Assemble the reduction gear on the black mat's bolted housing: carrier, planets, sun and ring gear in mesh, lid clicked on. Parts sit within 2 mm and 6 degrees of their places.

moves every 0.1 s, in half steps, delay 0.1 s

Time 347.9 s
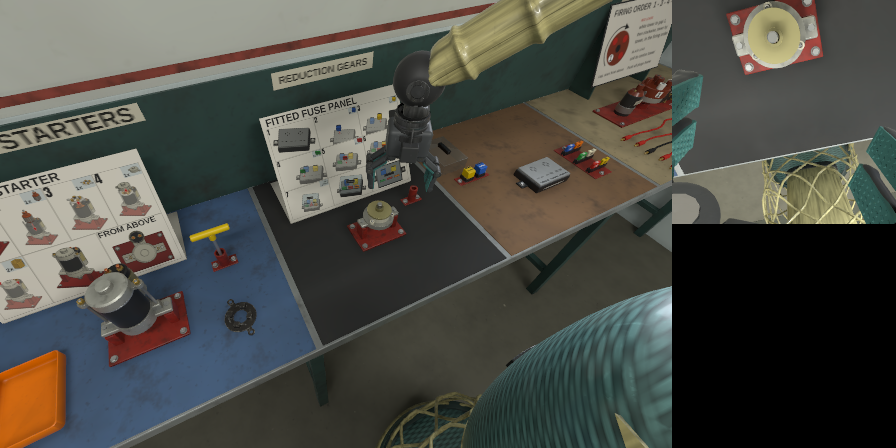C550 R535622383500600500600500492110e629494356

R488540532500500500460
R485552542500500500460
R484562550500500500463e461538546
R482566553e462542549
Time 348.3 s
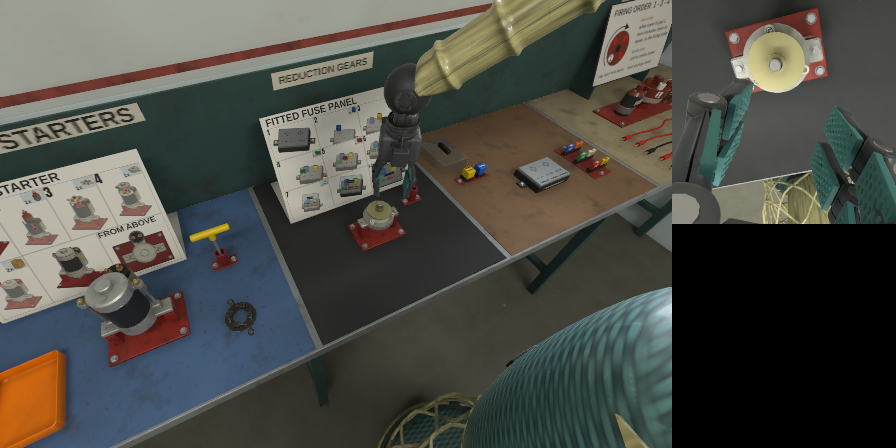C550 R531633392500600499600500492036e621501364

R485562546e464538541
R489554534e469532530
R494546519e475524521
R499542506e478516514
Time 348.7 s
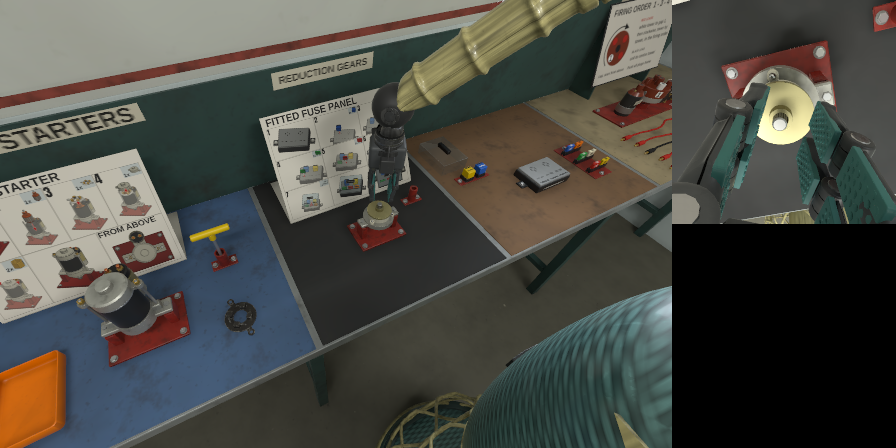C550 R529647400500600499600500492034e614508372

R500532500e483510508
R501524498e489508506
R499512497e493504501
Re498500499
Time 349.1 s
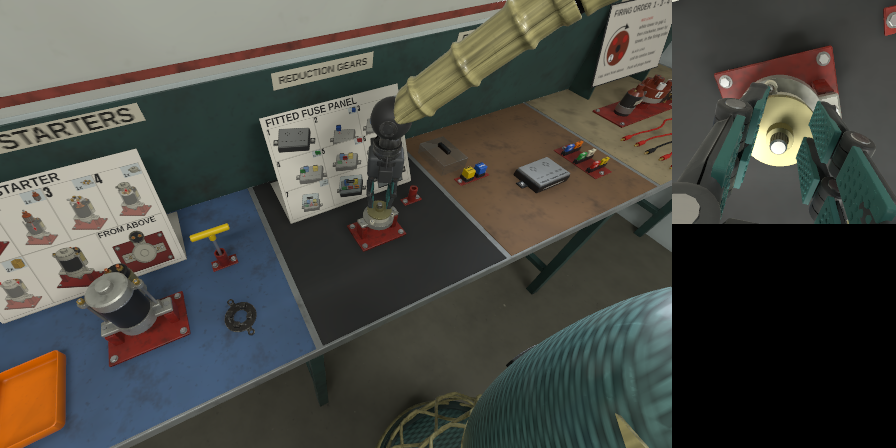C550 R529651400500600499600500492034e612510373

hold
hold
R502500501
R502500501501500498466
hold
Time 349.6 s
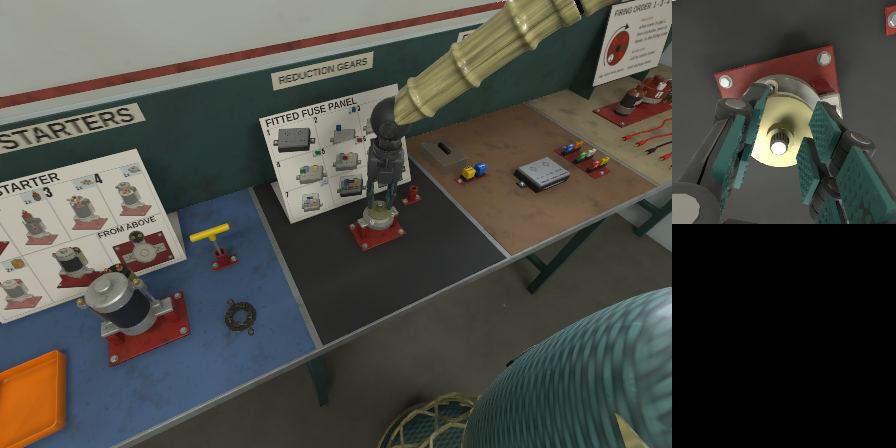C550 R529651400500600500600500492031e611510373

hold
hold
hold
R501500498500506500500
